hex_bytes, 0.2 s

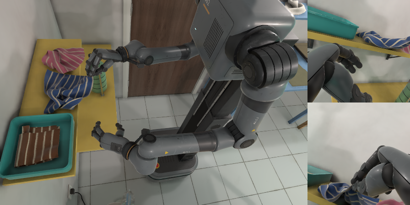R -165 568 501, -59 54 -60, -61 -79 -11, 0, tips 15 40 124, 23 47 124, 6 48 125, -14 43 56. L -86 692 343, -25 49 83, 97 18 18, 57, tips 17 -10 124, 27 -84 125, 6 -84 125, -13 -41 66. Base. Camera 1026, 11 82 56, 99 -14 0

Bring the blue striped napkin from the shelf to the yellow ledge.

85683A7A591D83388BFFF800800800800800800800800800800800800800800800800800800668800800800800800800800800800800800800800800800
